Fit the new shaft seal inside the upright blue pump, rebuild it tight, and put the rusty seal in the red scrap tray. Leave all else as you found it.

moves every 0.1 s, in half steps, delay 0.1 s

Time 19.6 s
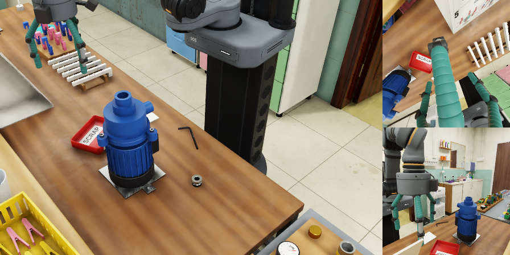C540 R418642484501600501424500565128e465557517

hold
R500494500
R500482500e500482500
R500464500e500464500
R500452500e500456500
R500450500e500458500
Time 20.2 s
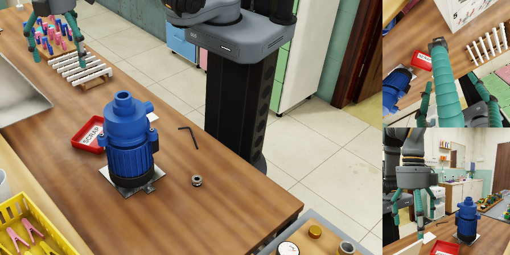C540 R418635484501600501424500565128e466551517

R500454500e500458500
R500460500e500458500
R500466500e499460498
R500476500e499464498
hold
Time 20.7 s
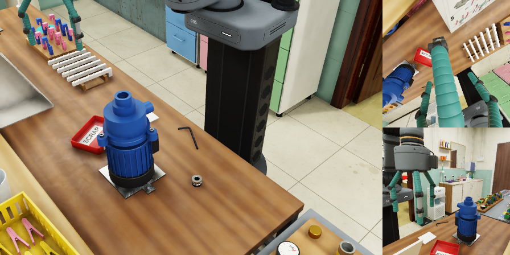C540 R418625484501600501424500565128e465540516

R500500500
hold
hold
hold
R539500500500500500460
R579500500500500500460
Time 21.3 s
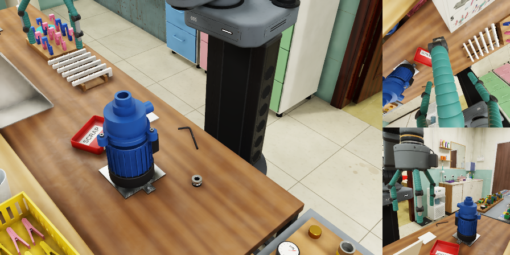C540 R419625484501600501424500565128e468538517

R604498499500500500460
R609498500500500500460
R611500499502500499460
R611500499501500497460
R611500499501500497460
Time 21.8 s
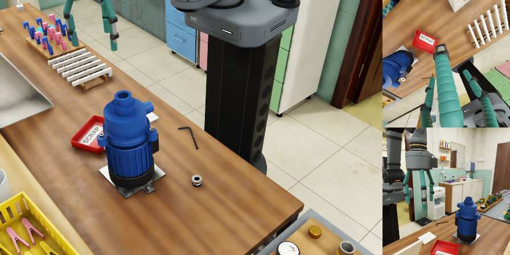C540 R448625484500600500424500565093e491532523

R611498499501500497460
R610498498501500497460
R607500500502500496463
R588500499
R562500498
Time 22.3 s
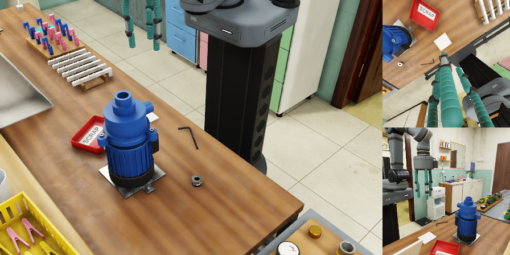C540 R477625484500600500424500565048e509531531

R531500501
R509500499
hold
R500500500500500500500
hold
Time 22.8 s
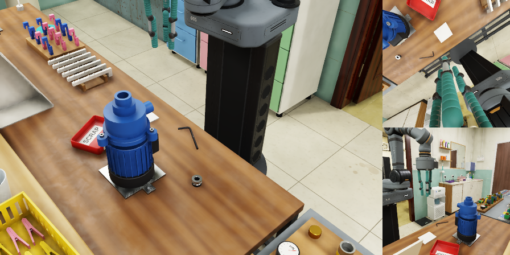C540 R483625484501600501424500565034e511531531

hold
B500501500
B501509500
B503524500
B506539500
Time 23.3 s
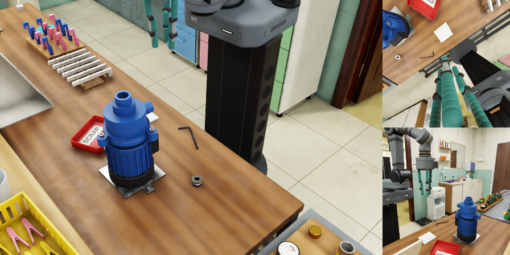C540 R484625483501600500424500565034e514531528

B507547500
R501502495 B506548499
B505540499
B504526500
B502510500
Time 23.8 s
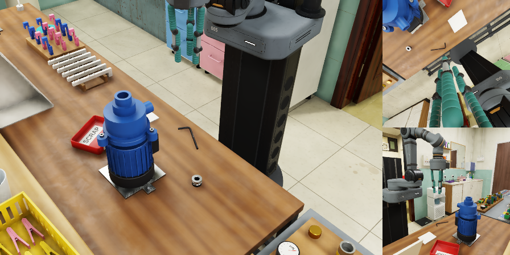C540 R501625464500600501424500565034e528531511

hold
hold
hold
hold
hold
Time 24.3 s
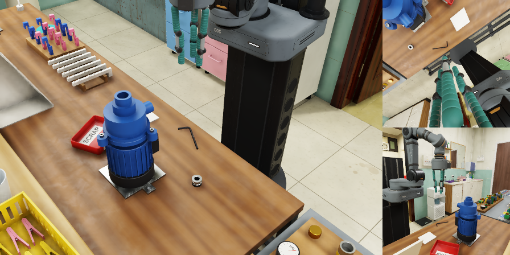C540 R501625464500600501424500565034e528531511

hold
R500506500
R500538500500502500500
R501574502500504500500
R502596503500506500500
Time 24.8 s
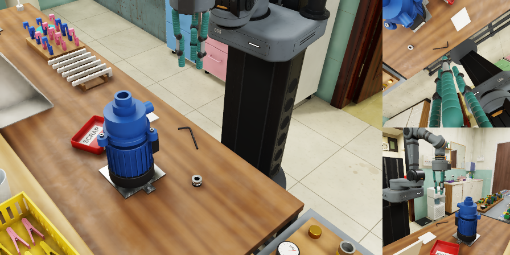C540 R501631464501600501425500566034e527531507

R504600502498506501500
R503580501498506501500
R503558501e494508447
R501548502498502501500e509510448
R503546501499502503500e504514451
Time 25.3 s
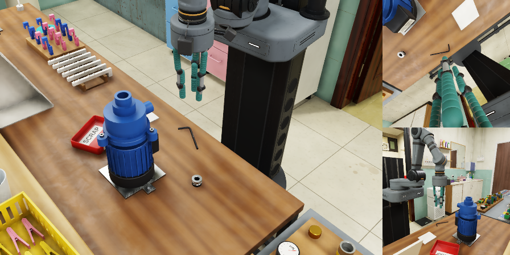C540 R501653464501600501428500569034e522533491

R502558503499504503500e487522447
R500580504498506501500e469536437
R500580504e465546444
R501558502499502503500
R500534500
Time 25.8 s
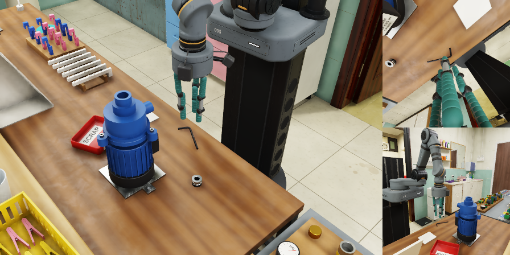C540 R502671465501600500430501571034e515542477

R500520500
R500510500e503510498
R500504500
hold
hold
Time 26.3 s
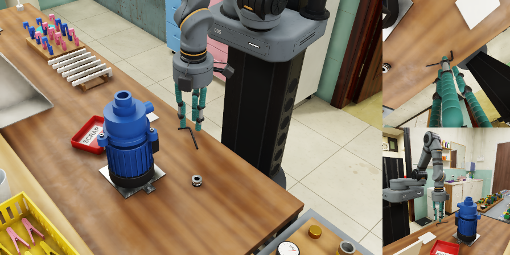C540 R502675465500600500430500572034e514544476

hold
hold
R503502501
R503508501
R503512501
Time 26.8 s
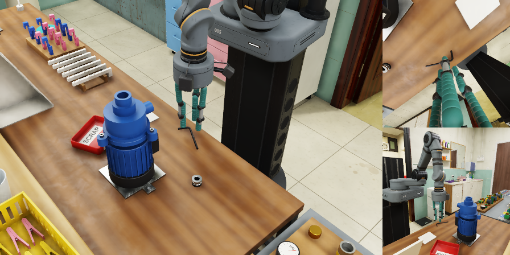C540 R502676465500600500430500572034e514545475

R503510501
R502510499
R503510501501498502500e507514496
R501512502e505514497
R503510501500500500500e501512497
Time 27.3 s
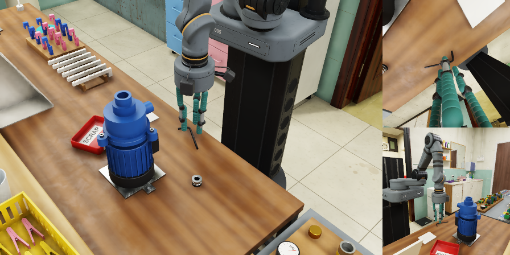C540 R503679465500600500430500571034e513548474

R500510500
R497510499
R500512500
R500512500
R500510500e503510498
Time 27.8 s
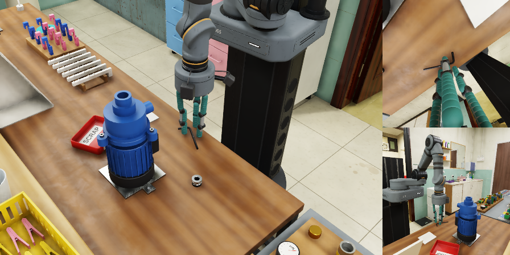C540 R503682465500600500430500571034e512550472

R500500500
hold
hold
hold
hold
hold
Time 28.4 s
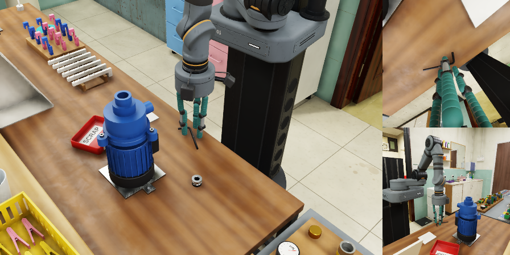C540 R503682465500600500430500571034e513550473

R498504501500500500466
R498506501
hold
hold
hold
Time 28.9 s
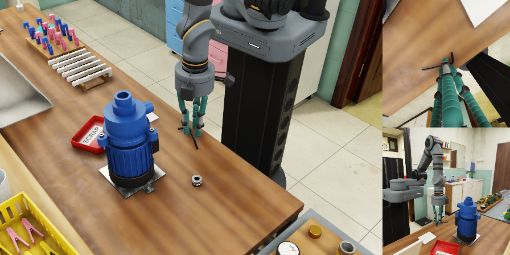C540 R503682465500600500430500571014e512551473

hold
hold
R501474497
R501446497499502498500e545462536
R496430498496508498500e549454548
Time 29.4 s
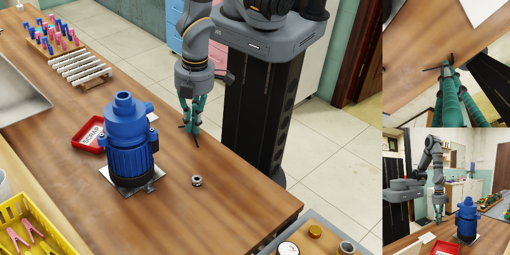C540 R502677464500600500430500572011e517547477

R493426492491516493500e539456549
R484418484486530488500e524458553
R477408474481542479500e513462553
R475402470477546474500
R474402469475550470500
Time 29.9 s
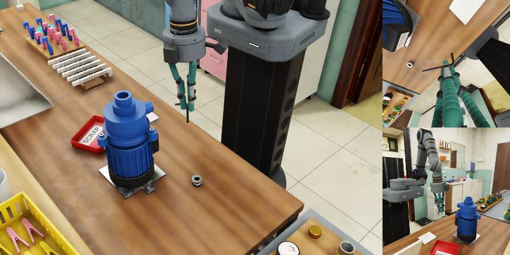C540 R498653460511598484456519588010e524536491

R472402468477554465500
R471406466477554458500
R470410465478558450500
R470416465478560443500
R470426465481560437500
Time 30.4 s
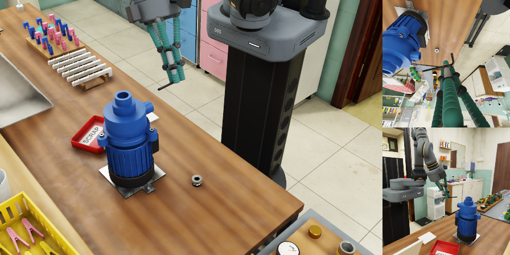C540 R491627450531583454519542589010e515534498

R470436465484556433500
R471446466486552429500
R472452468489546427500
R473456470492540423500
R473460470494536420500
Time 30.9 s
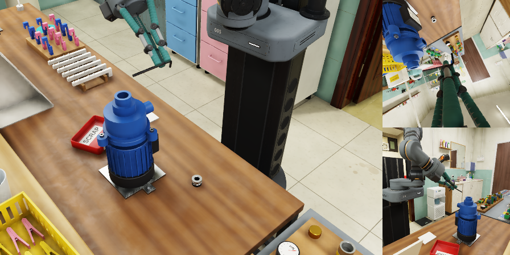C540 R483612441549550428576515563010e493540500

R474460471496530419500
R474460471498524418500
R472464472499516419500
R472470472499510424500
R475490478498506445500
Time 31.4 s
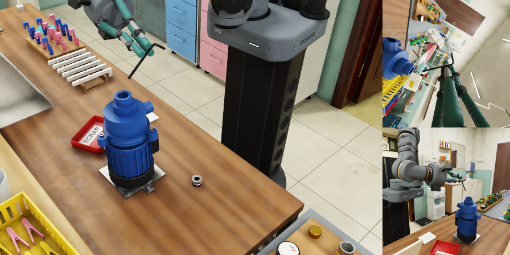C540 R475602433556508418575454547010e472552500

R482510485499504470500
R490514492
R495510496
R497506499
R500504500500500500500
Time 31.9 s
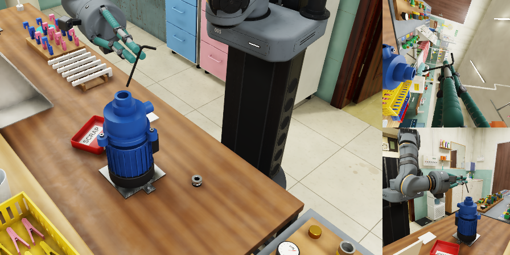C540 R472604431555500417569444546010e467558498

hold
hold
R498516504
R494530506
R495522503
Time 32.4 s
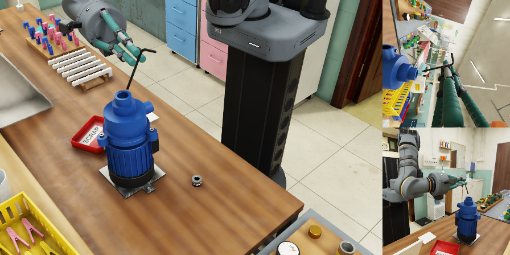C540 R472608431556500417569444546010e464560498

R498508501
hold
hold
hold
R497504499
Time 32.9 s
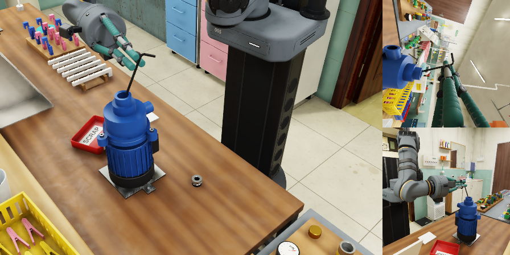C540 R471609431555500417569444546010e464561499

R496508498
R495510496
R495510496
R496510498
R496510498
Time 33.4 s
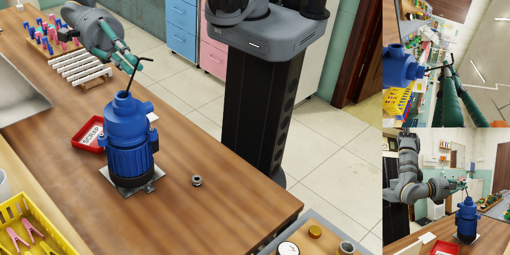C540 R470611431556500417569444546010e462563498

R496510498
R496510498
R496510498
R496510498
R496510498
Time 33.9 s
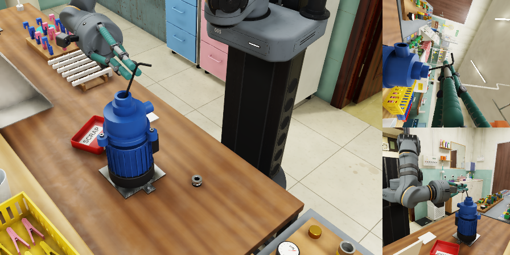C540 R469614430556500417569444546010e461565497

R496510498
R493510497
R493510497
R497508499502502499500
R503500501
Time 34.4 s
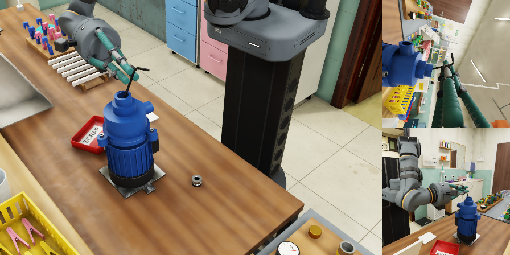C540 R468616429555499417569444546010e459568497

R503500501503500501500
R500500500
hold
hold
hold
R500500500500500500540
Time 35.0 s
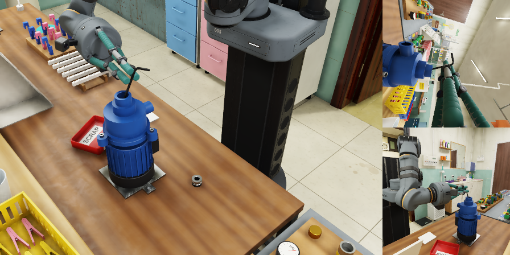C540 R468616429555500417569444546010e460567497

hold
hold
R500500500
hold
hold
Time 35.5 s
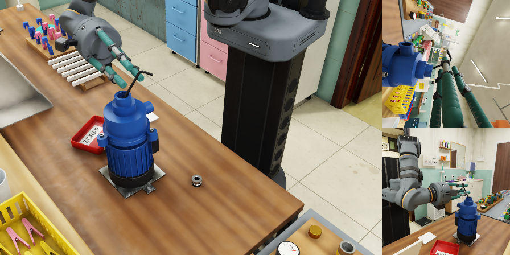C540 R468616429555500417569444546040e460567497

hold
hold
R491500517502500503500
R474498543504502507500
R476490549515504526500
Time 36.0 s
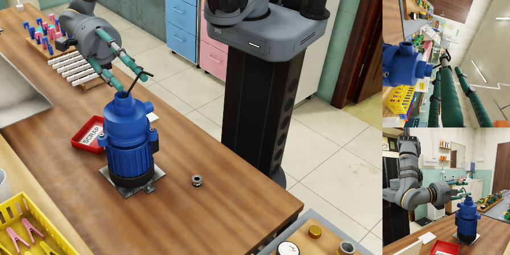C540 R467616432555502417570445545050e459565500

R499478531533506552500
R526470505546506573500
R536468495551502579500
R532470495551500579500
R526472496550498577500
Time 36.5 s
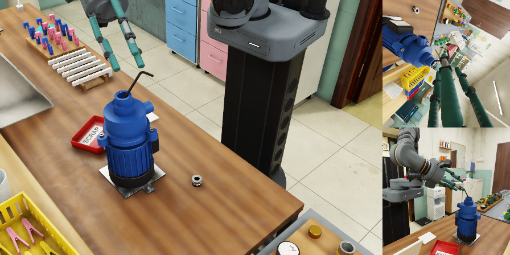C540 R470610437534558426594480528050e501536500

R526476496547494579476
R526482494544490586500
R523492491540486588500
R520504490536480588500
R514508489528478574500
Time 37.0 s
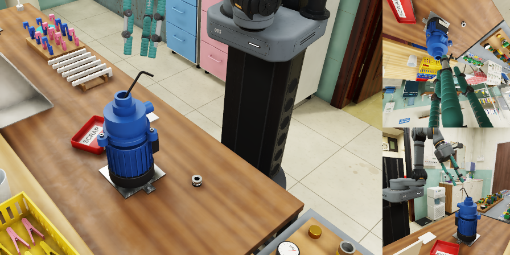C540 R476606436477588458582541539035e544531501

R512510488520482558500
R508510490514488538500
R508510493508492521500
R503506498506496510500
R500504500
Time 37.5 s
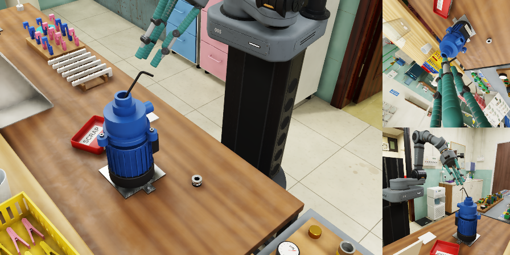C540 R478608434448577464555563556026e554531502

hold
hold
R502502499
hold
hold
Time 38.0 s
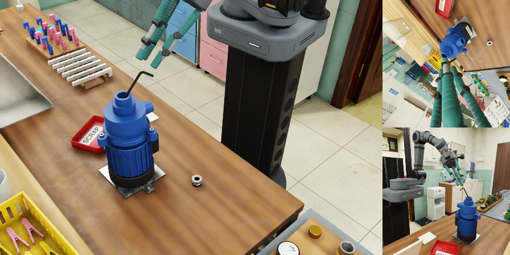C540 R478608434447577465554562556026e554531502

R492520491500502500497
R483538480500506500500
R477544477
R474542480
R475538485
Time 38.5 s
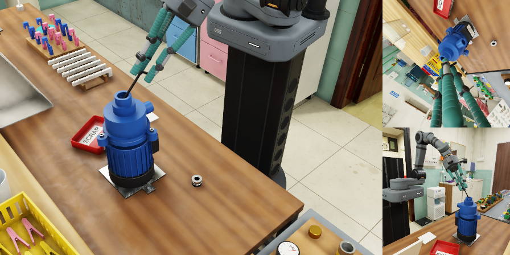C540 R474617430446578467556562555023e548533494

R477530488
R487518494
hold
hold
R500498500500500500477
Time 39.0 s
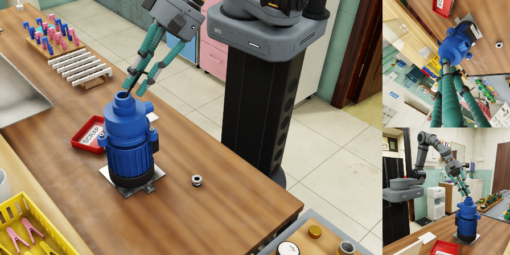C540 R471622428446577467555562555023e545535491

hold
R500498500
hold
hold
hold
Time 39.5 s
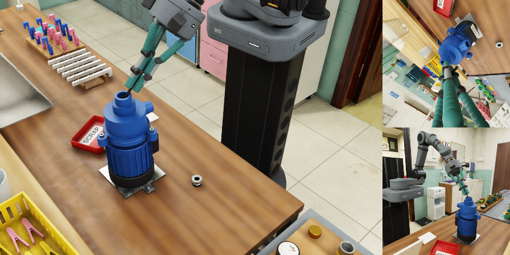C540 R471621428446577467555563555005e545535491

hold
hold
hold
hold
R514484508
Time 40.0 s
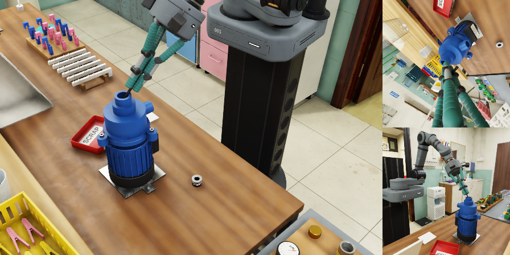C540 R471621428446577466555563555004e545535491

R528466516501502497500
R531458514496512489500
R530460508493526476500
R528466493491548457500
R526470477487570443500
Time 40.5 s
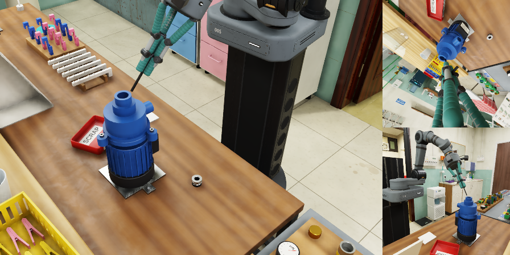C540 R478611430454585473576553538004e547532494

R523488468487584438500
R516506465490590443500
R508524467495592449500
R502540468500594456500
R496556477503586466500
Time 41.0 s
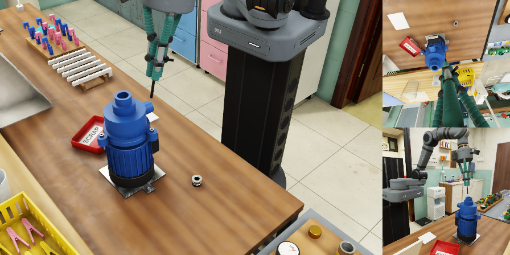C540 R483613422488599493590508457004e527541474

R490562487505572476500
R490550494503554486500
R491536501502536492500
R494524501500522496500
R496514500499514498500
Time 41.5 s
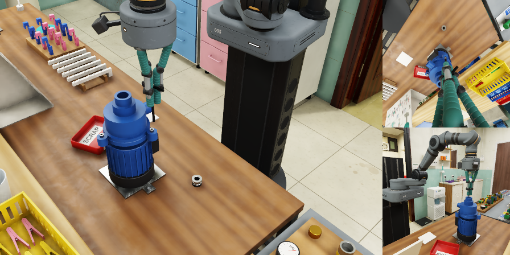C540 R480626420500600499562500421004e517549467

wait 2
R500500500
hold
R500502500
R499506498502500499500
R499508498
